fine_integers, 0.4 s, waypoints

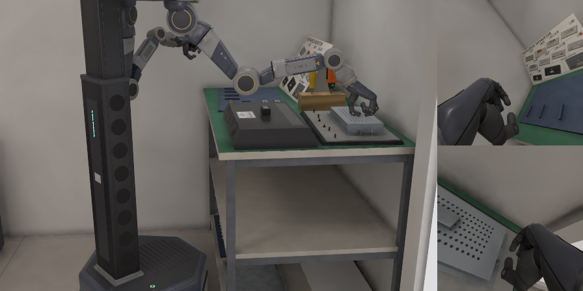R 533 -635 77, 0 0 -100, 73 -69 0, 4, tips 18 33 106, 18 61 108, 7 43 74, -10 40 66, -22 39 60. L 499 268 208, 57 0 -82, -82 1 -57, 6, tips 17 -32 107, 18 -62 108, 6 -43 74, -10 -40 66, -21 -39 59. Base. Camera -955 -1667 525, 60 74 -30, 77 -63 -1
53256,-63497,7697,28851,12389,-22,434,1799,3275,10611,1808,6077,10755,668,4342,7408,-1012,4036,6596,-2155,3875,5982,49871,26776,20840,-18677,18847,-5768,567,1708,-3202,10667,1794,-6231,10777,634,-4307,7397,-1005,-4049,6586,-2130,-3948,5918,0,0,0

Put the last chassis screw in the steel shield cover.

53259,-63491,7693,28852,12388,-21,457,1797,3267,10612,1803,6067,10745,665,4351,7429,-1019,4036,6576,-2134,3866,5994,48468,19960,16891,-14667,23316,-3187,567,1708,-3203,10667,1794,-6231,10777,634,-4308,7397,-1006,-4049,6586,-2130,-3948,5918,0,1,0
